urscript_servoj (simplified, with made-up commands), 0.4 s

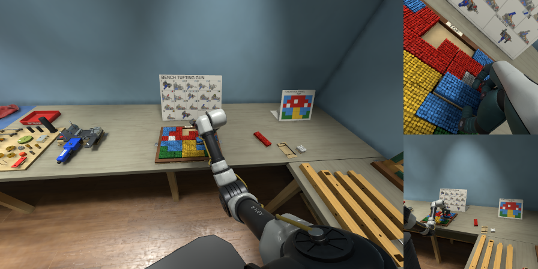R joints 37 11 89 1 -91 16, 587 -326 51, -11 4 -99, 94 -33 -12, 21, tips 17 21 107, 17 70 108, 6 45 63, -10 43 56, -22 42 51. Torso joints 258. Base. Head -26 38. Camera 124 -41 600, 64 -34 -69, -43 -90 5
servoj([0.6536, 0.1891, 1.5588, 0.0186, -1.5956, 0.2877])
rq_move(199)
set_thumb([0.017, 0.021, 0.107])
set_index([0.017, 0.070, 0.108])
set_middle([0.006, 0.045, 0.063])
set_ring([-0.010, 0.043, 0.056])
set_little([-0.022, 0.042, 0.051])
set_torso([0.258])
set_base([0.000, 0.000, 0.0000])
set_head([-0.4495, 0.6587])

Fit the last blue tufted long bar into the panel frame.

servoj([0.6568, 0.1923, 1.5239, 0.0297, -1.5710, 0.2851])
rq_move(239)
set_thumb([0.016, 0.028, 0.105])
set_index([0.018, 0.062, 0.106])
set_ring([-0.010, 0.042, 0.056])
set_little([-0.021, 0.042, 0.051])
